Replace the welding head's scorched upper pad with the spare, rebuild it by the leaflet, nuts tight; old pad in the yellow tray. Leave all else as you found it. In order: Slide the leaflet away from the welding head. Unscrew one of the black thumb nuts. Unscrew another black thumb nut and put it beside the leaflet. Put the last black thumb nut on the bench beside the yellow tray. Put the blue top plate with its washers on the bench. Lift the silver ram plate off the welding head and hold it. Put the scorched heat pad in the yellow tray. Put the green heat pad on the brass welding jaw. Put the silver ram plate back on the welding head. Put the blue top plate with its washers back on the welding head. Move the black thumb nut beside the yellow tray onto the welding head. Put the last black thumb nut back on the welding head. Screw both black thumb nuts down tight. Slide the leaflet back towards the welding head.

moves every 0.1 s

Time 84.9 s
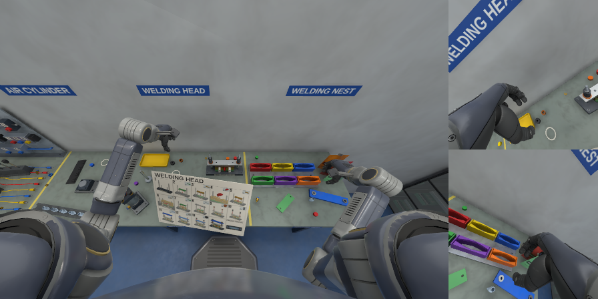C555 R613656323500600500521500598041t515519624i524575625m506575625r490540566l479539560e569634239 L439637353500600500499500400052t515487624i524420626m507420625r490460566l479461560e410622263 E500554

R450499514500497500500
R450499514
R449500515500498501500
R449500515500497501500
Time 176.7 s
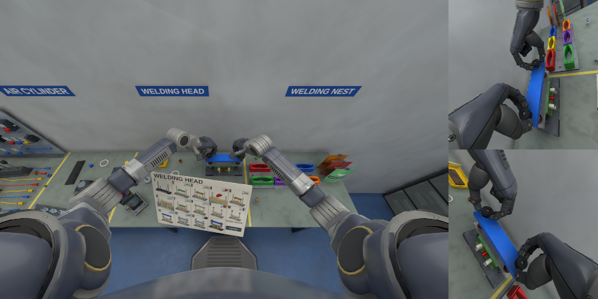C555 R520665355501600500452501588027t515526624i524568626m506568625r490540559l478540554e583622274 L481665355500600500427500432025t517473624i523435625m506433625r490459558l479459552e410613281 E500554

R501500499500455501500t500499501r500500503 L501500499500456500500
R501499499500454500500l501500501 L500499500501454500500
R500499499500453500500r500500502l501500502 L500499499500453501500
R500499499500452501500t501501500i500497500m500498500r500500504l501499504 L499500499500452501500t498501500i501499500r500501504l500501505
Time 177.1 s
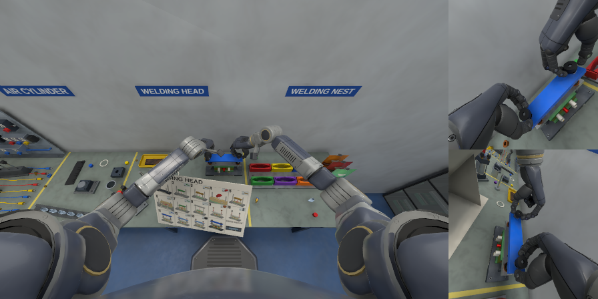C555 R520665355502600500411502545028t514525624i524568626m506568625r490540562l479540556e588612285 L481664355501600500478500403025t517474624i523435625m506433625r490459558l479459552e420623275 E500554

R500499500500450501500t501503500m500499500 L499501499500450501500t498499500r500501508l500502507e534503517
R499499500500449501500t501508499i499495499m500497499r500501501l500500501 L499501499500448501500t499494499i500501500m500502500r500500506l500501505
R499499499500479501500t501513497i499493498m500494498r500500498l500500498 L499500499500478501500t500488497i499505499m500506498r500499500l501500500
R500499498500523500500t501516495i499492497m500492497r500500497e515510484 L499500498499522501500t501484495i499507498m500507497r500500497l501499497e485501491
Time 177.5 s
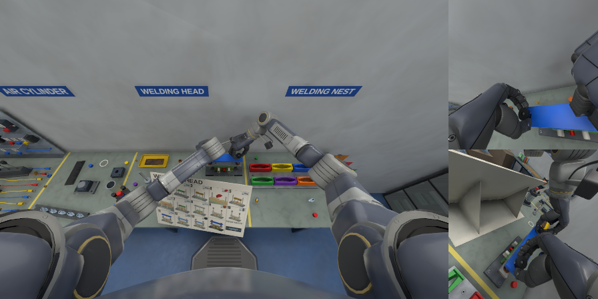C555 R520666355500600500402500479022t516529624i524565625m506565625r490540565l479539558e580604297 L481665355501600501543500410022t515471624i523436625m506434625r490460564l479461558e432624279 E500554

R500499497501546499500m500494498r500500497l501500497 L498500497499545501500m500506498r500500497
R500499498501549500500t501515496i498491498m500492498r500500497 L498499498500550501500t500485496i500505499m500507498r500500497l500500498e467496486
R499499499500548501500r500500497l501501498 L498499499500549500500r500500497l500500498
R499499499500546500500t503514496m500491497r500500497l500500498 L498500500500546500500l500499498e468481506
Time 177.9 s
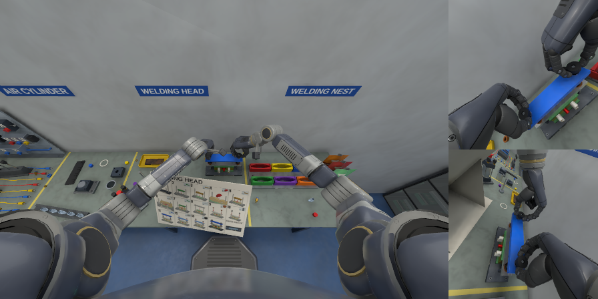C555 R520665355500600499412500548020t514530624i524565625m506565625r491540561l480539555e589613283 L481665355500600500475500403019t517470624i524437625m506434625r491460560l479460555e419622274 E500554

R499499499500544500500r500500497l500500498 L499500500500545500500r500499497l500499498
R499499499501543500500 L498500500500544500500
R499498499501543500500t504516495r499501498l500501498 L498500500500543500500t499485496l500499498
R500498500501543500500 L499500501500543500500t498485496r499499498
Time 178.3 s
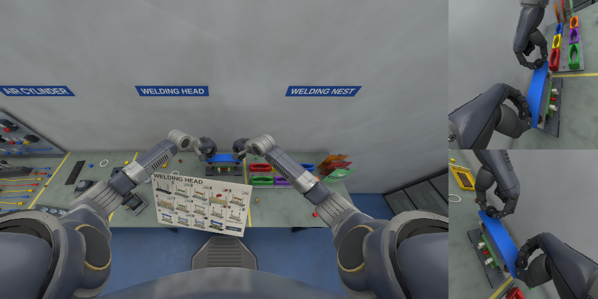C555 R520665355499600499460500592020t514530624i524565626m506565625r491540558l479540553e584622274 L481665355499600500421499439019t517470624i524438625m506435624r491459557l478459552e409612282 E500554

R500499500500545499500e471511502 L499500501500545500500
R500499500500546499500t502513497i499493498m499494498r500501499 L499500501500547500500t498488496i499503499m500505498
R500499500500549499500t500505499i500497499m500498499 L500500501499550500500t499496499i500501500m500502500r500500501
R500499500501548499500t499500500i500501500m500501500r500500501e469494527 L501500501499549499500t500501500i500499500m500499500r501501501
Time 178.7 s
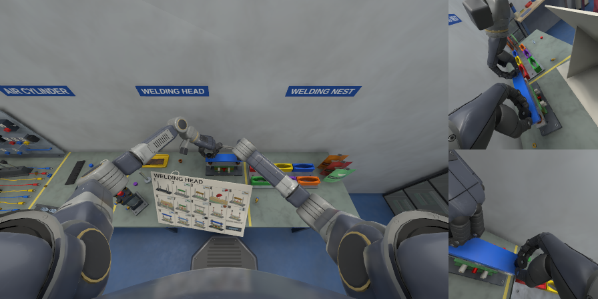C555 R520666356499600499519501598020t515530624i524565626m506565625r490541557l479540552e571625277 L481665355498600500400499494019t517470624i524437625m506434624r490458556l478458551e416604295 E500554

R500499500501513499500t500498500i500502500m501502500r500499501 L501500501500514499500t500502500i500498500m500498500
R501499499500471499500t501497500i499504500m500503500 L501499500500471500500t499502500m500498500e480511480
R501498497500454499500i500503500 L501498498501453500500
R501498497501452500500m500501500e529497486 L502497497501453499500m500501500e483522466
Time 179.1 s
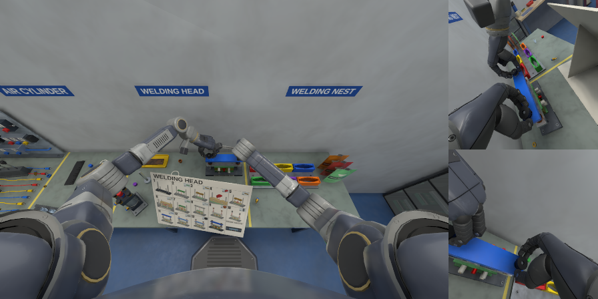C555 R520665355500600500510500600028t515525625i523569626m506568625r490540558l479540552e574625274 L481665355498600500401498484025t517473624i524434625m506432625r491459557l478458551e412606290 E500554

R501499498500453500500 L502498498500455499500m500501500
R502500500500455500500r500500502l500499504 L501499500500456500500e500521475
R501501501500455500500 L501500501500456500500
R501501500500455500500 L501500500500456500500
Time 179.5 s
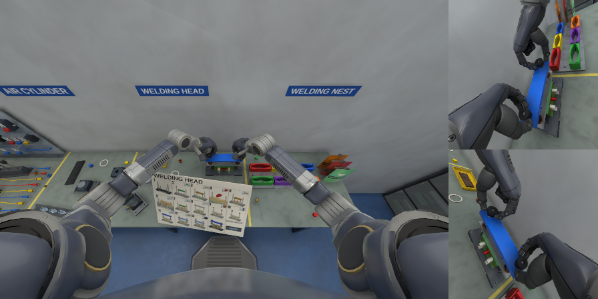C555 R520665355500600500444501583028t515526624i524569626m507568625r490540560l479539555e586619276 L481665355500600500433499426025t517474624i524435625m506433625r491459557l478458551e412616278 E500554

R501500499500456500500r500500502l500500502 L500499499501456500500
R501499499500456500500t500499500m500501500 L500499499501455500500
R501499499500455500500r500500502l501499502 L499499499500454501500e530512503
R500499500500453501500t500505500i500494500m500495500r500500505l501500503 L499500499499453501500t498496500i500502500m500504500r499501509l501503508
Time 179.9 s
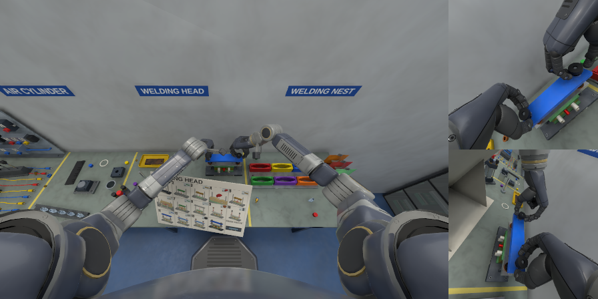C555 R520665355501600500405501530029t515525624i524569626m507569625r490540562l478539557e589609287 L481664355501600500495500400025t517474624i524435625m506433625r491459557l478458551e423624274 E500554

R499499500500450501500t500505499i500497499m500498499r500500504 L499501500499450501500t498496499i499500500m500502500
R499499499500457501500t501509498i499495499m500496499r500501501l500501500 L499501499500457501500t499490498i499503500m500504499r499500504l500501504e529494524
R500499499500496500500t501513496i499494498m499495498r500500497l500500497 L499500498500496501500t502484495i499506498m500506497r500499498l500499498
R500499498500535499500t501515496i499493498m499494498e523514475 L499500498500534501500t502488497i500505499r500500497
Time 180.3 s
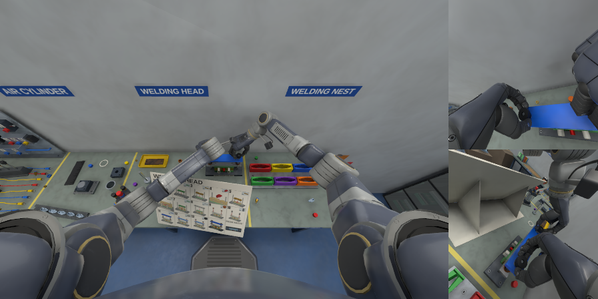C555 R520666355501600499401500484021t516530624i524566625m506566625r490540564l479539558e582604296 L481665355501600500539500408021t515471624i523437625m506434625r490460563l479461557e432624278 E500554

R499499497501549500500t500515496i499491498m500493498r500500497l501500497e525523463 L498499497500548501500t502490497i500502499m500504498r500500497l501499498
R499499498501549500500r500500497l501501498e512527463 L499499498500550501500t500488496i500503499m500505498r500500497l501499498e468493490
R499499499500547500500t502514496l501501498 L499500500500549500500t500487496i499506498m500507498l500499498
R499499499500546500500t503514496m500492497r500500497l500500498 L499500500500547500500r500499497l500500498
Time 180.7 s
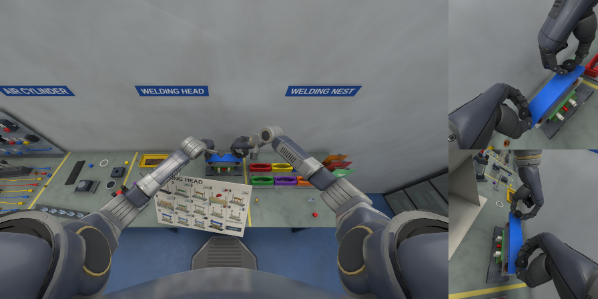C555 R520666355501600499416501554020t513531624i524565625m507566625r491540560l479540555e589614281 L481665355499600500468500405020t517470623i524436624m506434624r490460560l479459554e419622274 E500554

R499499499501545500500t504514496l500500498 L499500499500546500500t499486497m500507498l500500498
R499499500501545500500 L499500500500545500500t499486496r500499498l500499498
R499498500501545500500r499501498l500501498 L499500500499545499500
R499498500501545499500 L499500500499545499500r500499498l500499499
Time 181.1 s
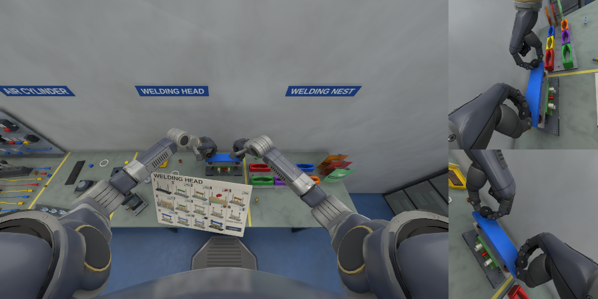C555 R520666355499600499461500592020t514530624i524565625m507565625r491540558l479540553e581624273 L481665355499600500421499439020t517470624i523437624m506435625r490459558l478459552e410612283 E500554

R500499500500545499500 L500500501500546499500
R500499500500548499500t501508498i499496499m500497499e472500518 L500500501500549500500t499493498i500503499m500504499r500499500
R500499500500552499500t500501500i500501500m500501500r501499501l500499501 L501500500500552500500t499500500i500501500m500500501r500501501
R500498500501542499500t500499500i500502500m500502500 L502499500500542499500t500502500i500499500m500499500
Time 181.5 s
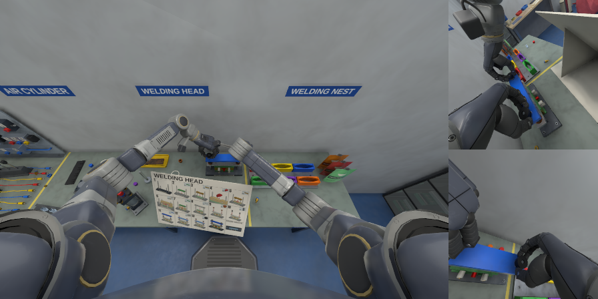C555 R520666356499600499540501592021t514529624i524565625m507566625r490541557l479541552e568625279 L481665355498600500401498516021t518471624i524436624m506434625r490458557l478458551e419603297 E500554

R500498499501521499500t500498500i500503500m500503500 L502499500500521498500i500498500m500498500
L501498499500506499500
R501499498m500501500 L501498498m500499500
Rt501500500m500499500 Lt499499500
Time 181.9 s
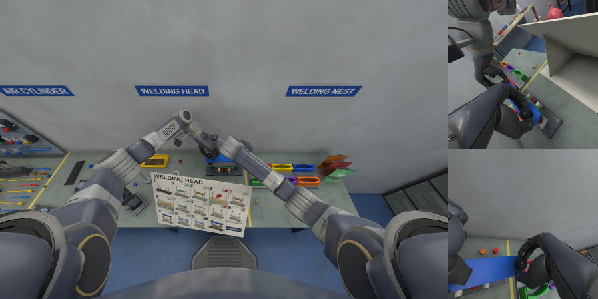C555 R520665355499600501557500582027t513526624i524568625m507569625r491540558l478540553e564624280 L481665355500600500406500534025t518473624i524434624m506433625r490459557l478458551e423601300 E500554

hold
Li500501500
R501501499
hold
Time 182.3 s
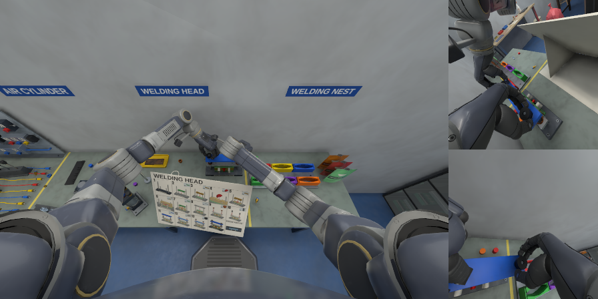C555 R520665355500600500556500583027t514526624i524568625m507567625r491540558l478540553e564624281 L481665355500600500406500534025t517474624i524435624m506433625r490459557l478458551e424601301 E500554

R501500499 Lt499498499
hold
Lt500497499
R501499499500496500500 L501499499500497500500
R501500499500477500500e517503490 L500500499500477501500e481508486
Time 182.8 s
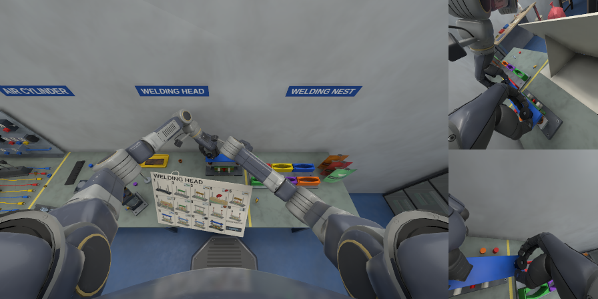C555 R520666355500600500550500587027t514526624i524568625m507567625r491540558l478540553e565624280 L481665355500600500404500528025t517474624i524435624m506433625r490459557l478458551e423601300 E500554

R501500499500457500500t501501499 L500500498500456501500
R501498498500450500500 L500499497501450500500i499500500
R500498498500450500500e529497486 L501498497501452499500t500497500e484524463
R500499499500453501500t500501500 L501498499500453499500
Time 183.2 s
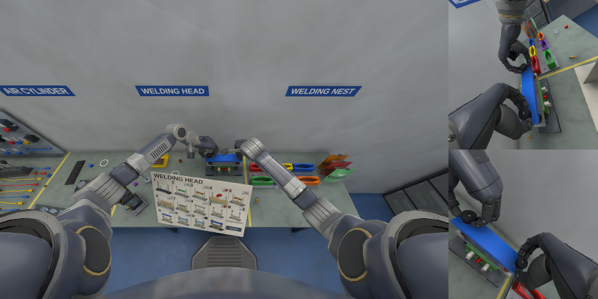C555 R520665355501600499479501598026t515527624i524568625m507568625r491540558l478540553e577626273 L481665355499600500410500456024t517472624i523434625m506432625r490459557l478458551e412610286 E500554

R501499500500455501500t500499500r499500501l500500501 L501499500500455500500t500498500
R501500500500455501500e528478516 L501500500500456500500i500501500e511523478
R501500499500455500500 L501500500500455500500
R501499499500455500500m500501500r500500502l501500502 L501499499500454500500
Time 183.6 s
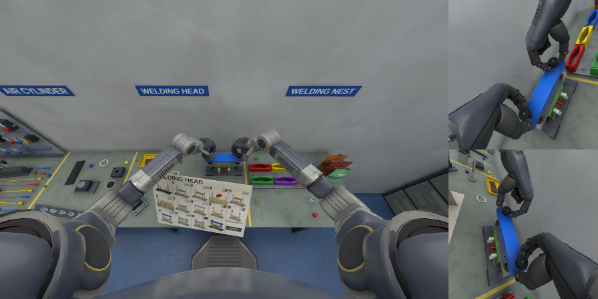C555 R520666355501600500428501569027t515526624i524568625m507568625r490540559l478540553e588617278 L481665355500600500450500414024t516473624i523435625m506432625r490459557l478458551e415620275 E500554

R501498499500454501500t500499501 L500499499500453500500
R500498500500452501500r500500502 L500500499500452501500t502498500e531510505
R500499500500450501500t500503501i499495500r500501506l500499505 L499501499500450501500t499500500i500498501r500501509l501503508
R499499500500448501500t500505500 L498501500500447501500t499495499i500501500m500503499r500501508l501503507e534495527
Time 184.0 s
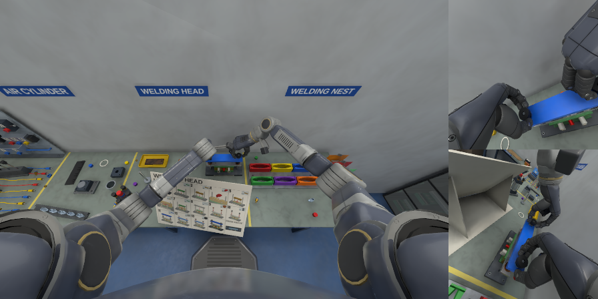C555 R520666355501600500400501504028t515526625i524568626m507569625r490540562l479539556e585607292 L481665355501600500520500402024t517472624i523434625m506432625r490460559l479459553e429625275 E500554

R498498499500471501500t500503499i499498499m500499499 L499500499500470501500t499488497i500505499m500506498r500499503l500501503
R499498499500514500500t501507498i499497499m499496499r500500499l500501499 L499500499500514501500t501484496i499507498m500507498r500500497l500500498
R501499497500543499500t501513496i499495498m499494498r500500497l501500497 L499500498499543501500r500500497
R500499497501550500500t501506498i500496499m500497499l501501497e518528460 L498499497500550501500t500484495m500506498r500500497l501499498e469498484
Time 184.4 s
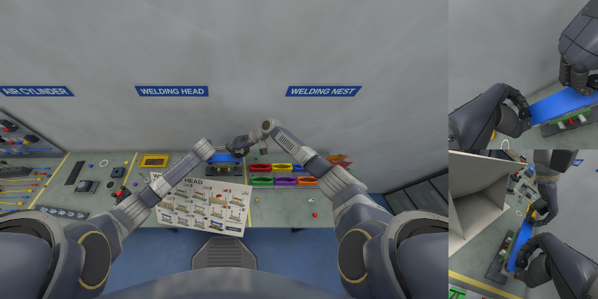C555 R520666355501600499402501519021t514531623i524567625m506567624r490540564l479539557e586608291 L481665355500600500506500400019t517470624i523437625m506434625r490460561l479461555e428626274 E500554

R499499499501548500500t502506498i499495498m500497499r500500497l501501497 L498500498500549501500i500505499m500507498r500500497l501499498
R499499499500547500500t503507498i499494498m500495498r500500497 L498500500500548500500t499486496l501499498
R499499499501546500500t503510497i499493498l500500498 L499500500500547500500m500508497r500499497l500500498e469477514
R499498500501545500500t503511497m500494498r500500497l500500498e482524477 L499500500500546500500l500500498
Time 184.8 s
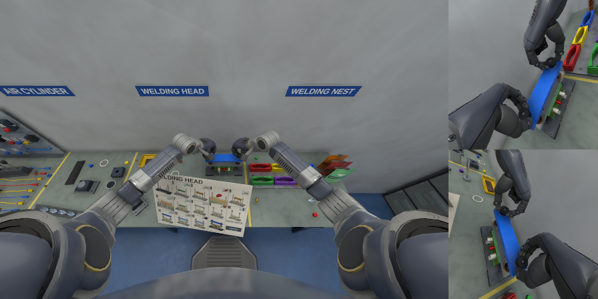C555 R520666355500600499438501578021t514530623i524566625m506566624r490540561l479540555e587618277 L481665355499600500439499420019t517470624i524438625m506435625r491459558l479460553e415620275 E500554

R499498500501544500500t502512496i499492498l500500498 L498500500500545500500
R500498500501545500500t502514496m500494498r500501497l500501498 L499500500500545500500i499504499r499499499l500499499
R500498500501545500500l500501498 L499500501500546500500
R500498500500546499500t502511498i499494499m500495499e474503513 L499500501499547499500t499488496i499503499m500505498
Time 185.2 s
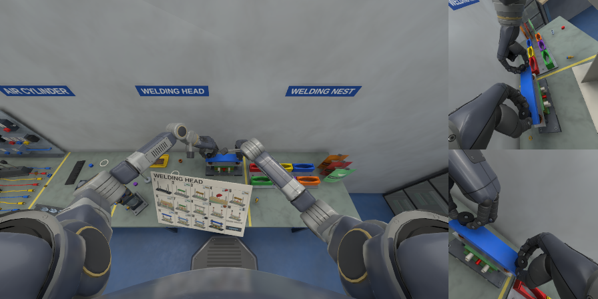C555 R520666355499600500501500600020t514530623i524565625m506566624r490541557l478541552e575627271 L481665355499600500403499476019t517470624i524437625m506435624r490458557l479459551e412609287 E500554

R500499500500550499500t501504499i500498499m500498499r500500501l500499500 L500500501499550499500t499495499i500501500m500502500
R501499501501548499500t500499500i500501500m500501500r500499501l500499501 L501500501500549499500t500501500i501500500m500499500r501501500l500501500
R501499500500513499500e492496510 L501500501500514499500t499502500i500499500m500498500
R501499499500471499500 L501500500500471500500t499502500i500498500m500497500
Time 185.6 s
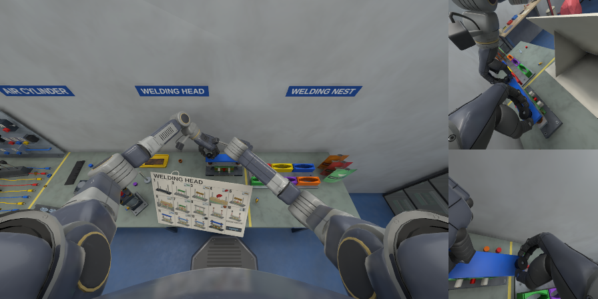C555 R520666355500600500536501593025t514526624i524566625m506566624r491540558l478540553e567626277 L481666355499600499401499512024t518473624i525435625m507433624r491459557l478460552e420603297 E500554

R501499498500452499500e528503479 L501499498501453500500t498501500m500498500
R501498497500450500500m500499500 L501498497501451499500m500501500e483525463
R501499499500451500500 L501498498500452499500
R501500500500452500500t500502499 L502499500500454500500m500501500e503523472
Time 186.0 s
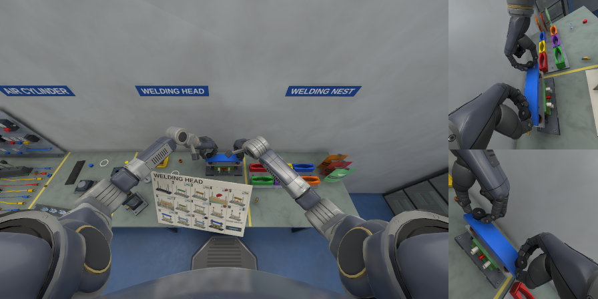C555 R520665356500600499464501593024t515528624i524567625m506567624r491540558l478540553e578625272 L481665355500600500418500442025t517473624i524434625m507432625r491459557l478460551e412613282 E500554

R501501500500453500500 L501499500500455500500
R501501499500454500500m500499499 L500499500500454500500
R501500499500454501500t499503499 L500499500500453500500
R501499499500453501500 L500500499500453501500
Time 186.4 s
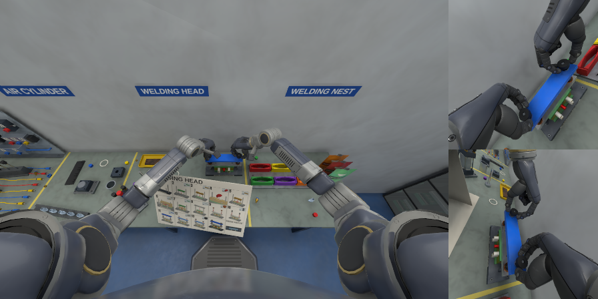C555 R520666355501600500417501556023t515528623i524567625m506566624r491540558l478540553e588616280 L481665355501600500466500406026t517474624i524434625m507433625r491459557l478460551e420623272 E500554

R500499499500453501500 L499500499500453501500e529509506
R500499499500451500500t500500501i499498500m500500501r500500507l501499507 L499501499500450501500t498499500m500499500r499501509l501501508
R499499499500447500500t502506500i499495499m500497500r499500505l501499505 L499501499500447501500t499494499i499502500m500502500r499501508l501501507
R499499499500470501500t502512497i499491498m500494498r499501501l500500501 L499500498500470501500t500488497i499505499m500505499r499499504l500500504
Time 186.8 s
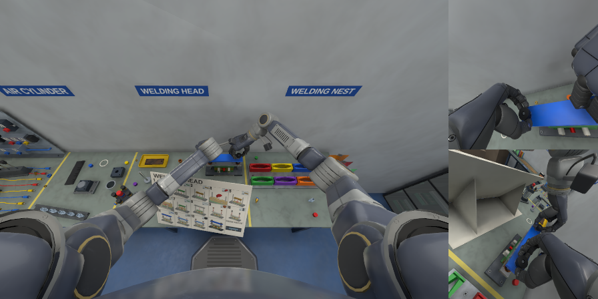C555 R520666355501600500401501484023t515529624i524567625m506567625r490540563l479539558e581605296 L481665355501600500539500408024t515473624i524435625m507433625r490460563l479461557e433626277 E500554

R500499499500515501500t502513497m500493498r500500497l501500497e510505490 L499500498500514501500t501483495i499508498m499507498r500499498l500499498e490499497
R500499497501543500500t500515496i499491498m500493498r500500497l501501498 L499500497499543501500i499506498
R500499497501549500500r500501497l501501498 L499499497500550501500t500484496i499505499m500507498r500500497l501499498
R499500498500548500500r500501497l500500498 L498500499500549501500r500500497l501499498e471492493
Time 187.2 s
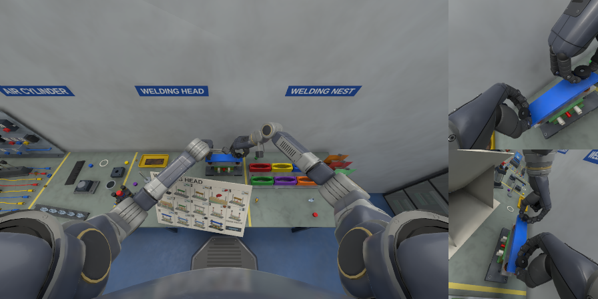C555 R520666355500600500407500536020t514531624i524565625m506566625r490541560l479540554e587611286 L481665355500600500488500401019t517469624i523437625m506434625r490459561l479460555e426626272 E500554

R499500499500547500500l500500498 L498500500500547500500t499486496i499507498m500508497l500499498
R499499499500545500500r500501498l500500498 L499500500500545500500r500499497l500500498
R499499500501545500500 L499500500500545500500i499506498l500500498
R500499500501546500500 L498500500500546500500
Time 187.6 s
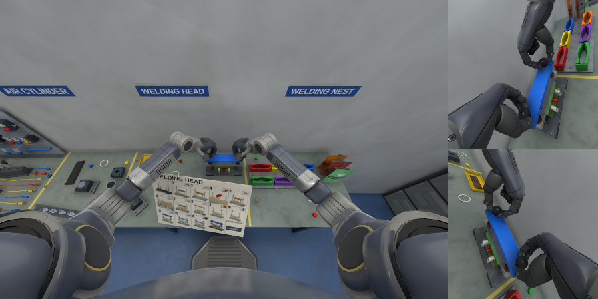C555 R520666355500600499444501583020t514530624i524565625m506565625r490542557l479540552e586620275 L481666355500600500434500425019t517470624i523438625m506435624r490459558l479459553e414619276 E500554

R500499500501546500500t503514496i498493498r500501498l500501499 L498500500500547500500r500499498l500499498
R500499500500547499500e471512502 L499500501500548500500
R500499500500549499500t502511497i499495498m500495498r500501499 L499500501500549500500t498489497i500504499m500505499
R501499500501551499500t500504499i500498499m500498499r500500501e469498522 L500500501500552500500t499496499i500501500m500502500r500500501l500500501
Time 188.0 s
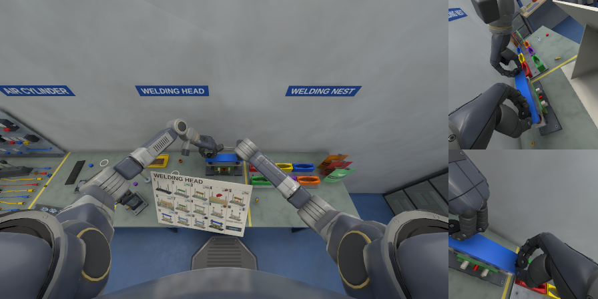C555 R520666355499600499521501598021t515530624i524565625m506565625r490543556l478541551e573626274 L481665355499600500400499496019t517470624i524437625m506434625r490458556l478458551e415608290 E500554

R501499500501546499500t499499500i501500500m500501500r500499501l500499501 L501499501500547499500t500501500i500499500m500499500l500501501
R501499500501509499500t499498500i500502500m500502500 L502499501500509499500t500502500i499498500m500498500
R501499499500468499500t500498500m500503500e520504485 L501500500500469500500t499502500i500498500m500497500e481514478
R501499498500452500500m500502500 L501499498500452500500m500499500
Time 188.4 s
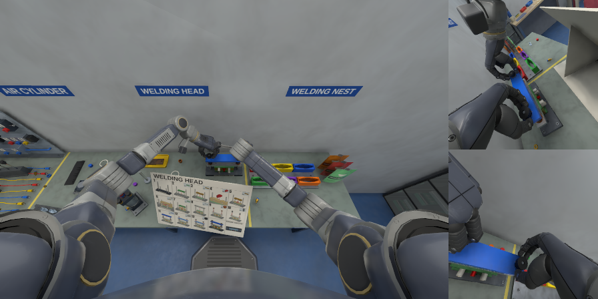C555 R520666355500600499516501599027t514526624i524567625m506568625r490542557l478540552e571626275 L481666355499600500400499491025t517473624i524434625m506432625r490458557l478459552e417606292 E500554

R501499498500451500500i500501500m499500500 L502498497500451499500e487526463
R501499499501452500500t500501499m500499500e530489497 L502498498500453499500m500501500
R501499500501452500500t501500500i500501500r500499502l501500502 L501499500500454500500e505523471
R501500499500453500500m501500500r500497503l501498503 L501500501500454500500t499501500i500499500r500501501l501500501
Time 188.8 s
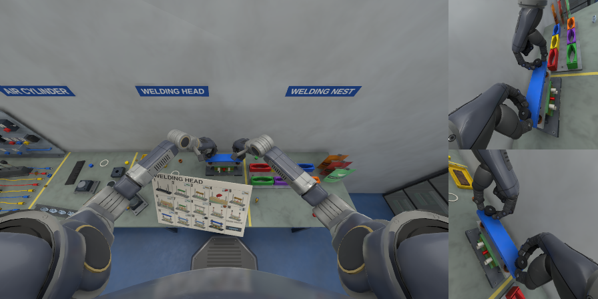C555 R520666355501600500447501585026t515526624i524568625m506567625r490541558l478540553e584622274 L481666355500600500431500428025t517473624i524434625m506433625r490458557l478459552e414617278 E500554

R501500499499454501500r500499506l501499505 L501499500500454500500
R501500499500454501500t500499500m500501500 L500499499500454500500
R500499499500453501500l500500503 L499500499500453501500
R499498499500452501500t500500501m500501500r500500504l500500503 L499500499500453501500t499499500r500500502l500501502e528507508
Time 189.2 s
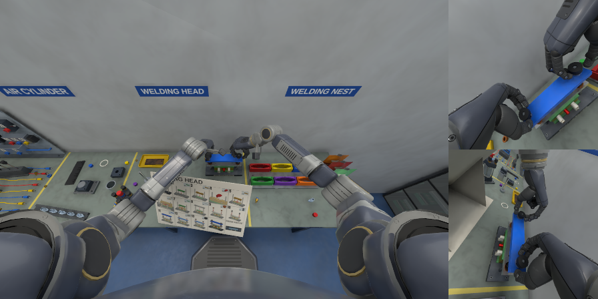C555 R520666355501600499408501539028t515525624i524569625m506569625r490540563l479539557e589611285 L481665355501600500485500401026t516474624i524433625m506433625r490459558l479459553e425626271 E500554

R499498500500450501500t500504500i500496500 L499500499500450501500r500501508l500502507
R499499500500448500500t500505500 L499501499500447501500t499494499i499502500m500502500r500501506l500501505
R499499500501475501500i500495500m500501500 L500500499500474501500t500488497i499505499m500505499r499500501l500500501
R500499499501519501500i499500500m500499500r500500499 L500500498500519501500t501483495i499508498m500507497r500500497l501499497e488500494
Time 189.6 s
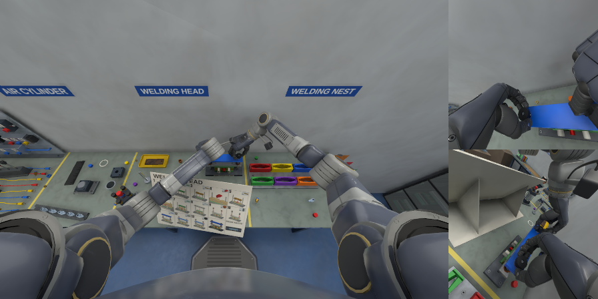C555 R520666355500600500401500484024t515528625i525566626m507570625r490540566l479539560e580603297 L481665355501600500540500408021t515471624i523436625m506434625r490460563l478460557e435626276 E500554

R501499497500544499500t501510497i499498499m500496499r500500498l500501498 L499499497499545501500r500500497
R500499497500549500500t502514496i498494498m500493498r500500497l501500497e516527462 L498499497500549501500m500507498r500500497l501499498
R499499499501548500500t502512496i499492498r500500497l501500497 L498499499500549500500r500500497l500500498
R499499500500547500500t502511497m499493498r500500497l501500497 L498499500500548500500i499506498m500509497l500500498e470485506
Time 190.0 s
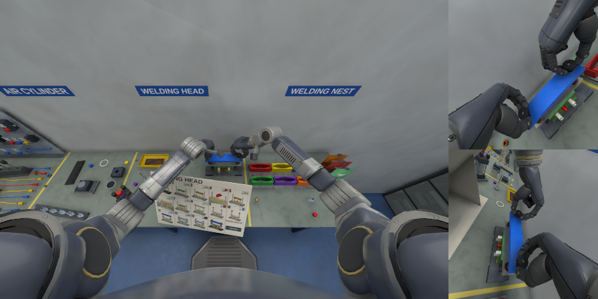C555 R520666355501600500416501554021t515531624i524566625m507568625r491540563l479539557e588614282 L481665355500600500468500405019t517469623i523437624m506434625r490460560l479460554e424626271 E500554

R499499500500546500500t502513496i499492498r500500497e490522474 L499500500500547500500r500499497l500500498
R499499500501546500500r500500497l500500498 L499500500500547500500
R500499501501547500500t502515496i498492498m500493498r499500497l500500498 L499500500500546500500t498486496i499505499l500499498
R500499501500547500500m500494498l500500498 L499500501500546500500
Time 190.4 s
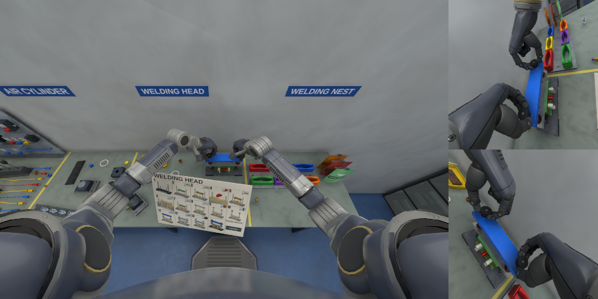C555 R520666355500600500470500595020t514530624i524565625m506566624r490540559l479539554e581624272 L481666355499600500415499447019t517470624i523437624m506435624r490459557l478459552e413616280 E500554

R501499501500547500500r500501497l500501498e473509505 L499499501499548500500m500507498r499499499
R501499501500549499500t502511497i499495499m500496499r500501499l500500499 L499500501499550499500t498491497i500503499m500505498r500499499
R501499501500552499500t501502500i500499500m500499500r500500501l500500501 L500500501500552499500t500498500i500501500m500501500r500500501
R502499500500547499500t500499500i500501500m500501500e471491528 L501499501500548499500t500501500i500499500m500499500r500501501l500500501
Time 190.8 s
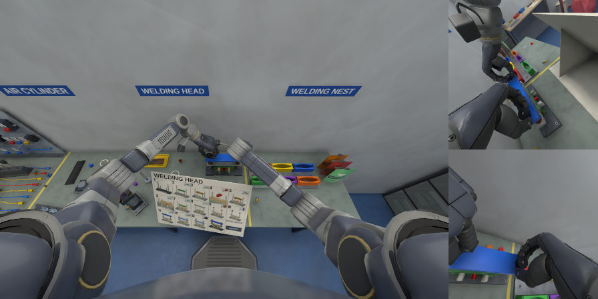C555 R520666356499600500534501594021t514529624i524565625m506566625r490540558l479540553e568626277 L481666355499600500400499510020t517471624i524437625m506434624r490458557l478459551e419606295 E500554

R502499500500528499500t500498500i500503500m500503500 L502498501500528499500t500502500i500498500m500498500
L502498500500509499500
R501499498500501499500m500501500 Lm500499500
Rm500498500 Lt499499500
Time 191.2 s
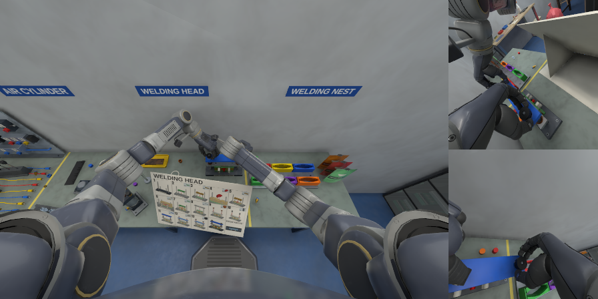C555 R520666355500600500556500583027t513526625i524568625m506569625r490540559l478540554e564625280 L481666355500600500406500534025t518474624i524435625m506433625r490459558l478459552e424602300 E500554

R500500498t501502499
Rt501502499
Rt501502499 Lt499498499
R501500499500483500500 L501500499500484501500t499497499
R501500499500461500500 L500500499500461501500
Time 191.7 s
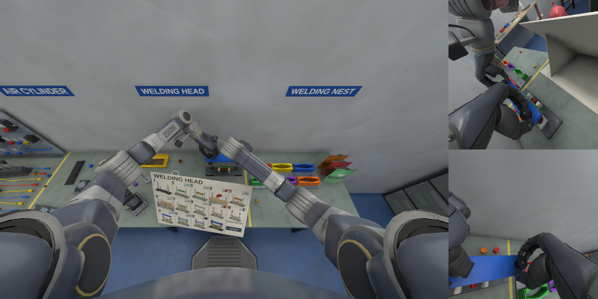C555 R520666355500600500547500588026t514527624i524568625m506567625r490540559l478540554e566625278 L481666355499600500403499525025t517474624i524434625m506433625r490459558l478459552e422603298 E500554

R501499498500451500500t501502500e529505477 L500499497501451500500e470523462
R501498498500450500500 L501498497501451500500
R501499499500452501500 L501499499500452499500i499501500
R501499500500454501500t499500500e529486505 L502499500500454499500m500501500
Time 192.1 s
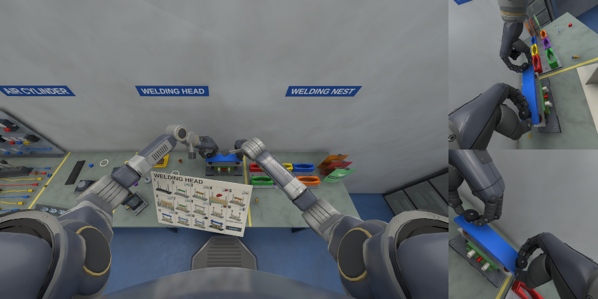C555 R520666355500600500476501597024t515528624i524568625m506567625r490540559l478540554e578626271 L481666355499600500412499453024t516472623i524434625m506432625r490459558l478459552e412613283 E500554

R501500500500456500500 L501499500500456500500t501498500
R501500500500456500500 L501499499500456500500
R501500499500455501500t499500500 L501499499500454500500
R501499499500454501500 L500500499500453500500
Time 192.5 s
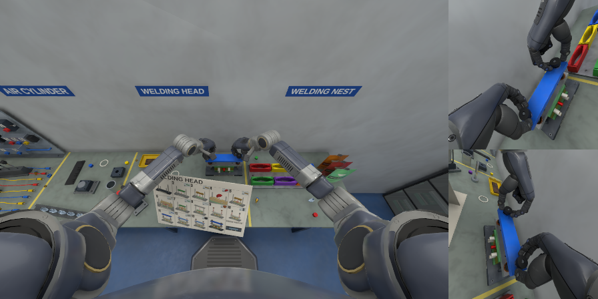C555 R520666355501600500420501561025t515527624i524568625m506567625r490540559l478540554e588616279 L481665355500600500461500408024t516473624i523435625m506433625r490459558l478459552e418622273 E500554

R500498499499452501500 L500500499500453501500
R500498499499451501500t501503501i500495500m500501501r500500507l501499506 L499501499500451501500t499501501i501502501m500504501r500501508l501502507e530504514
R499499499500448500500t501503500i500497500m500499500r500500506l501499505 L498501499500448501500t499497500i501500500m500502500
R499498499501460501500t502508498i499495499m500495499r500501502l500500502 L499500499500459501500t499490498i500503499m500505498r500500504l501501503
